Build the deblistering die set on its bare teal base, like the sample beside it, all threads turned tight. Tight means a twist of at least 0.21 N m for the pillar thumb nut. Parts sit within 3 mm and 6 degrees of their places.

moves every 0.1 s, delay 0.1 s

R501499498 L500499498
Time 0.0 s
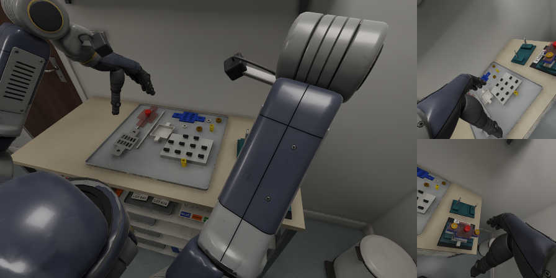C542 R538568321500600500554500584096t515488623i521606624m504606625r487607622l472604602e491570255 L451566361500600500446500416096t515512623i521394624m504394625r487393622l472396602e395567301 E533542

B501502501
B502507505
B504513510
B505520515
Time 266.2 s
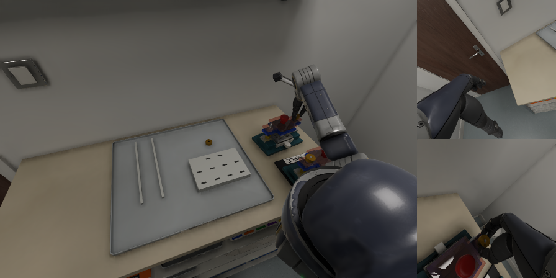C544 R590619408501600500569500572027t514526624i525567625m505568625r490543556l478541551e585594316 L359564235500600500556500417096t515512623i521394624m504394625r487393622l472396602e392566161 E466544

R500500498500482500500t500495500i499505500m500503500r500500503l501498502
R500500499500467500500t500497500i499505500m501501500r500499504l500498505
R500499499500460500500t501499500i499502500r500496505l500499504
R500499499501461500500t501505500i500495500m501496500r500498508l500499507e510498489
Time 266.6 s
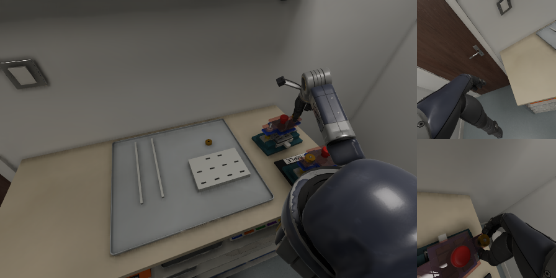C544 R590620408501600499535500594034t514523624i524572625m506570625r490541560l478539555e588596311 L359564235500600500556500417096t515512623i521394624m504394625r487393622l472396602e392566161 E466544

R500499500501475500500i500495500m500495500r500499506
Ri500495500m500495500
R500499499t500504500i499500500m500495500
Rt500499500i500501500m500498500
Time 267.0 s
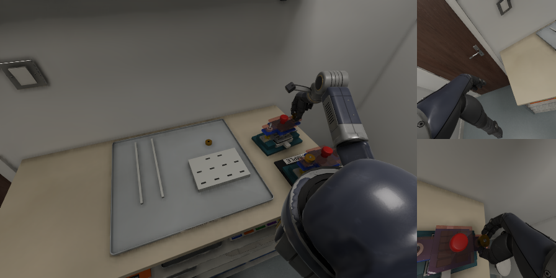C544 R590620409501600500514499599025t515527624i524567626m506566626r490540566l478539560e589595309 L359564236500600500556500417096t515512623i521394624m504394625r487393622l472396602e392566161 E466544

Rt501511497i499494498m500495497r500500499l501501499
Rt502523493i499487497m500489495r500500497l501500497
Rt502520494i499489497m500491496
R500499499500501500500t502520493i499489497m500490496r500500497l501500497
R500499499500507500500t502521493i498489497r500500497l501500497
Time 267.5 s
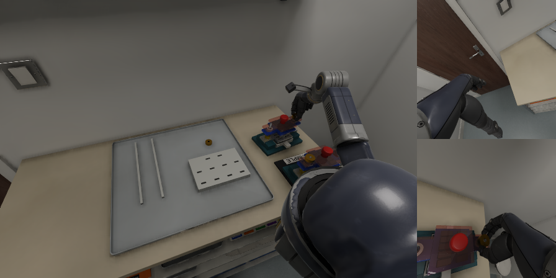C544 R590620408501600500514500599021t515529624i524566625m506564625r490540563l479539557e589595309 L359564235500600500556500417096t515512623i521394624m504394625r487393622l472396602e392566161 E466544

R500499499500513500500
R500499499500516500500m499490496r500500497l500500498
R500499499500517500500t504521493i498489497r500500497l500500498
R500499499500517500500t506523491i498488496m499488495l500500498
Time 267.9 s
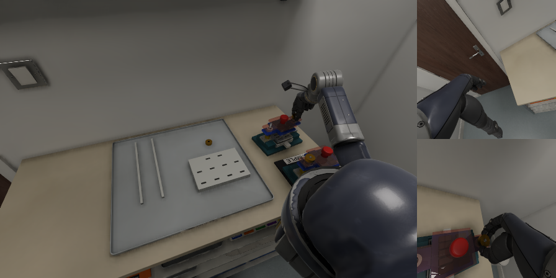C544 R590620408501600500536500593020t512530624i524565625m506564625r490540560l479539554e588596311 L359564236500600500556500417096t515512623i521394624m504394625r487393622l472396602e392566161 E466544

R500499499500517500500t508526490i498487496m499487495r500501497l500501498
R501499499500517500500t510529488i498486495m499485494e497497507
R501499499500517500500t511529488i498486495l500501499
R501499499500517500500r499501499l500501499
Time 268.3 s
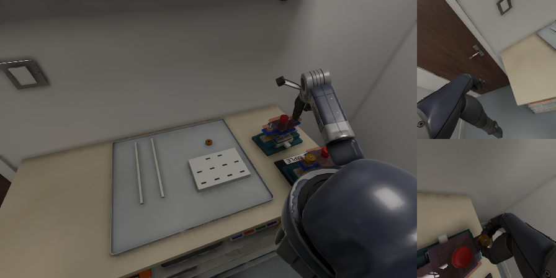C544 R590619408500600500555500583019t510530623i524564625m506564625r491541557l479540552e586595313 L359564235500600500556500417096t515512623i521394624m504394625r487393622l472396602e392566161 E466544

R501499499500516500500t512529488i497486495
R501499499500510500500
Rt513529487m500485493r500502499l500501499
hold
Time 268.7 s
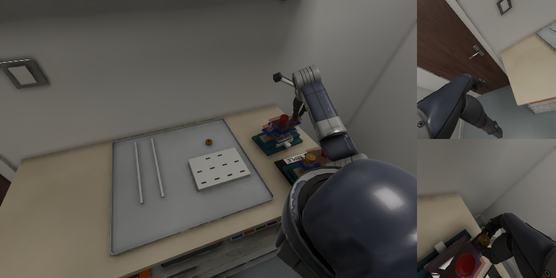C544 R590619408501600500569499572019t510531623i525564625m506564625r490543556l478542551e585595316 L359564235500600500556500417096t515512623i521394624m504394625r487393622l472396602e392565161 E466544

Rt514530487i497486495
Rt511523492i497489496m499489495
Rt504508498i499496499m499496499r500499500
Rt500499500i500501500m500501500
Rt500498500i500502500m500502500
R500499499t500497500i500503500m500504500
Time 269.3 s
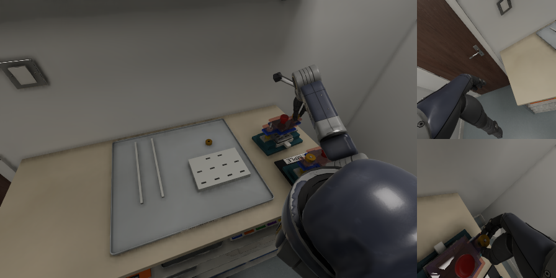C544 R590619408501600500569499572023t510528623i525566625m506565625r490542556l478542551e585595316 L359564235500600500556500417096t515512623i521394624m504394625r487393622l472396602e392566161 E466544

Rt500497500i500504500m500505500
R500499499500497500500t503495500i500505500r500498503l500499501
R500500499500482500500t504496501i499502500r500498506l501498505
R500500499500467500500t504498501l500498504e512502484
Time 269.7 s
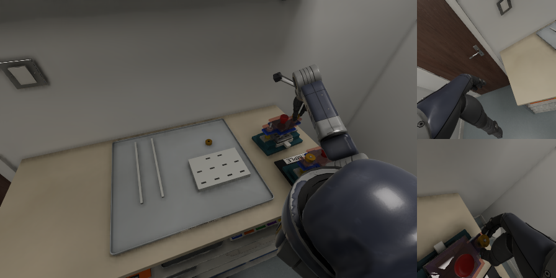C544 R590619408501600500561500580032t512524623i525570625m506570625r490540558l478541552e586595314 L359564235500600500556500417096t515512623i521394624m504394625r487393622l472396602e392566161 E466544

R501499498500460500500i499500501l501499506
R501498498500461500500t502504500i500498500m500497500r500500505l500499505
R500499499501476500500t501505500i500496500m500496500
R500499500501491500500i500495500
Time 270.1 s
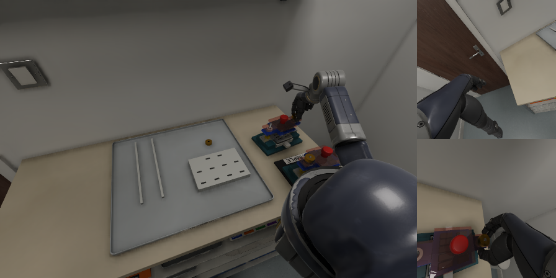C544 R590619408501600500515500599028t514526624i524569625m506568625r490540565l478539559e589595310 L359564236500600500556500417096t515512623i521394624m504394625r487393622l472396602e392566161 E466544

Rt501504500i500496500m500496500
Rt501499500i500501500m500501500
Rt501512497i499495498m500495498r500500499l501501499
Rt503524492i498489497m500490496r500500497l501501498
Rt503532487i498484495m500485494l501501497
R500499499500502500500r500500497
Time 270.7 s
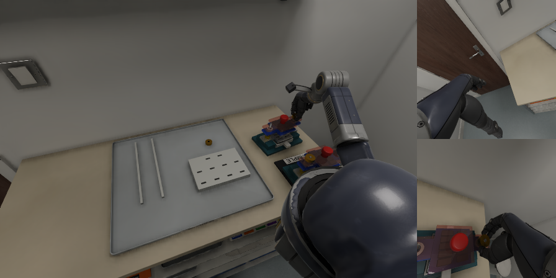C544 R590620408501600500513499599022t515529624i524566625m506566625r490540564l479540558e589595309 L359564236500600500556500417096t515512623i521394624m504394625r487393622l472396602e392566161 E466544

R500499499500508500500t503530488i498484495m499484494r500500497l500500498
R500499499500513500500r500500497l500500498
R501499499500516500500r500500497l500500498
R501499499500517500500t505527489i497487495m500486494r500500497l500501498e498498504
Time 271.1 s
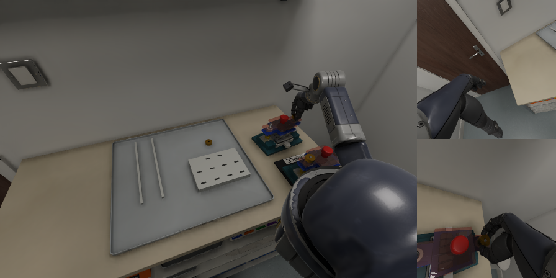C544 R590620408501600500530500596019t513530624i525564625m505564625r490540560l479540555e588596310 L359564236500600500556500417096t515512623i521394624m504394625r487393622l472396602e392566161 E466544

R501499499500517500500t505523492i497489497m501490496l500501498
R501499499500517500500t508526490i497488496m501488495r500501498l500501498
R502499499500517500500t510529489i497487496m500486494l500501498
R502499498500517500500t511530488i496486495m499484493r500501498
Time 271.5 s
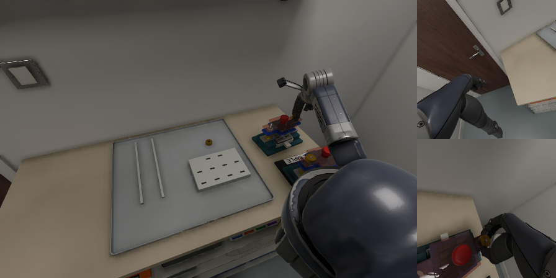C544 R590620408501600500552499585019t509530623i525564625m506565625r490541558l478541552e587596312 L359564235500600500556500417096t515512623i521394624m504394625r487393622l472396602e392566161 E466544

R502499498500517500500t513530488r499501499
R500499499500516500500i496484494m500487494
R500499499500510500500r499502499l500500499
hold
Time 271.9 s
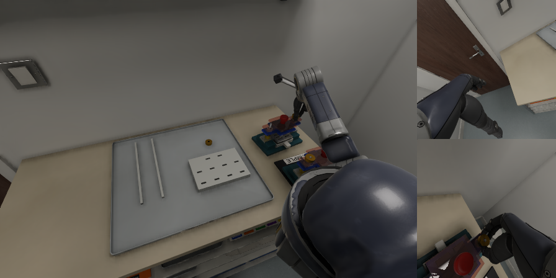C544 R590620408501600500569499573018t509531623i524564625m506563624r490542556l478542551e585595315 L359564235500600500556500417096t515512623i521394624m504394625r487393622l472396602e392566161 E466544

Rt515530487
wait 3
R499499500t516530487
hold
hold
Rt509516495i499492497m499493497
